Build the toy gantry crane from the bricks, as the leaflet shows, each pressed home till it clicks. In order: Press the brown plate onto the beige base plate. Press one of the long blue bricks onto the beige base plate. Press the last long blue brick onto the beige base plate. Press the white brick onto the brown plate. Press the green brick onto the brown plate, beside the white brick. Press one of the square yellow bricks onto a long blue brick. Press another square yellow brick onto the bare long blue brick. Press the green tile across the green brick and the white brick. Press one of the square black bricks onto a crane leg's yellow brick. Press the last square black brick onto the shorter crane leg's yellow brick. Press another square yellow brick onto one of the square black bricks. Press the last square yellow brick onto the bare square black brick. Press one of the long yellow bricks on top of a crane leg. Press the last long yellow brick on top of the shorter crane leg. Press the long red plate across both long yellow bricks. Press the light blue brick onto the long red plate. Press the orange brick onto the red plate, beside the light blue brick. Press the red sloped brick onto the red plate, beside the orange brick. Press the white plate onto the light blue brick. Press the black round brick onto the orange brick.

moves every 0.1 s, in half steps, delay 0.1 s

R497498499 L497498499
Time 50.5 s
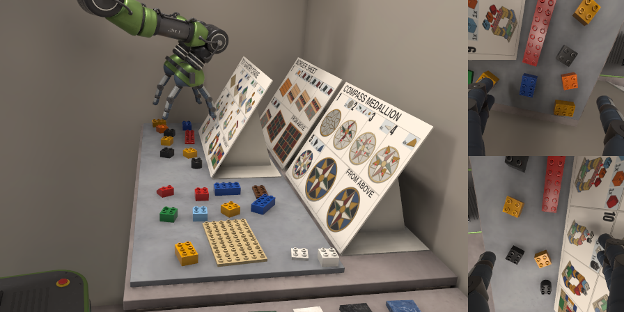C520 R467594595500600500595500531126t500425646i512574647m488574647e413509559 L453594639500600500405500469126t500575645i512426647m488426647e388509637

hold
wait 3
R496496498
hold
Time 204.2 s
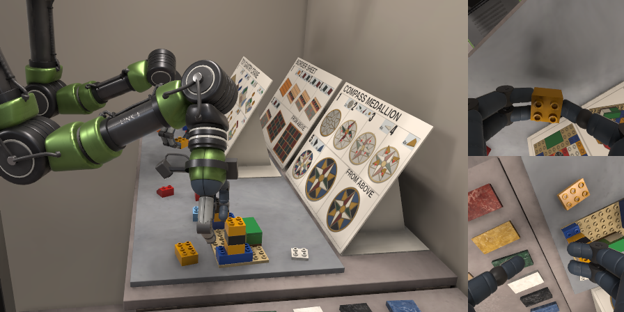C520 R492597418511599509517489598047t500467629i512532631m488532630e409572443 L465607555500600499558501582025t500522627i512480629m488480630e374577559

R420508361498582478500 L552482349496534500500
R420508361494582480500 L552482349496534500500
R421508363492582479500 L552480349496534500500
R422508365488580481500 L551480348496536500500
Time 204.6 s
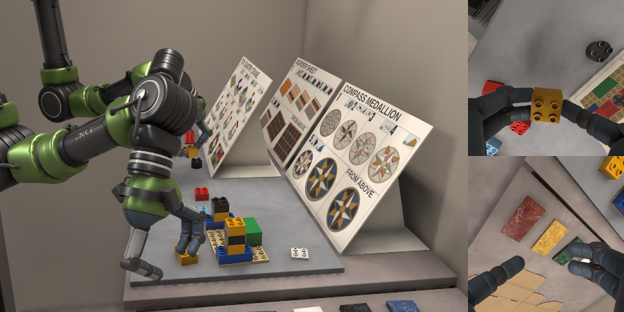C520 R478599393527596499560484578047t500467629i512532631m488532630e400574438 L474604528499600498573502568025t500522627i512480629m488480630e389577553

R424508368487580482500 L552480349496536500500
R432506380486572485500 L552480349496534500500
R442504400487562487500 L553480351496534500500
R457502428490544492500 L551480352497534499500
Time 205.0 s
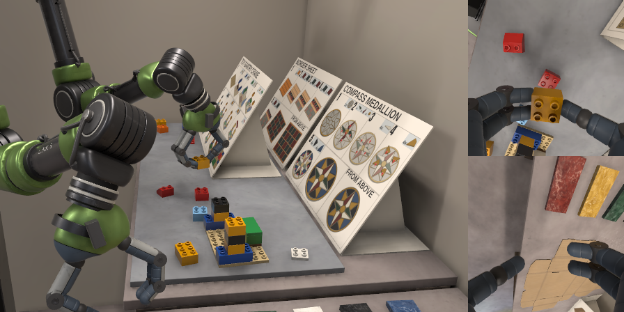C520 R465600369532592478588479543047t500467629i512532631m488532630e396575435 L483601501497600497586504551025t500522627i512480629m488480630e403573541

R470502453492530495500 L549484360497532499500
R484500475496516498500 L541492380497528499500
R492498491497508499500 L533504406496524500500
L521516440497516499500
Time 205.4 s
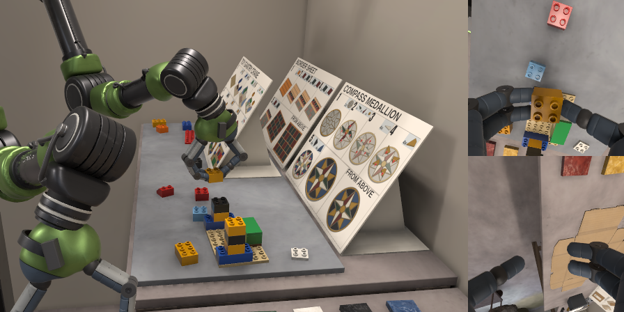C520 R459601358530589467594477524047t500467629i512532631m488532630e396574433 L491598476496600497594505533025t500522627i512480629m488480630e414565527

L511520469497510499500
L503514489
L499506498
Lt500483492m500517491
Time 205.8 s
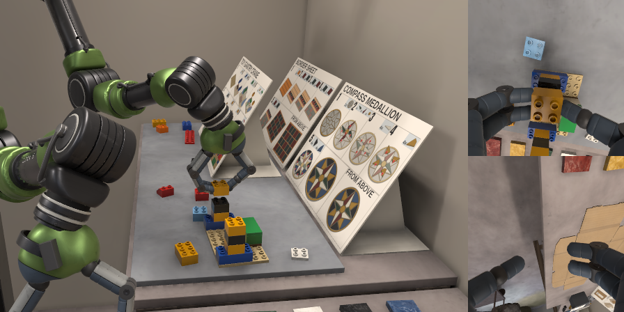C520 R459601358530589466595477523047t500467629i512532631m488532630e396574433 L494601468495600496596505526025t500522627i512480629m488480630e417562523

hold
hold
hold
hold
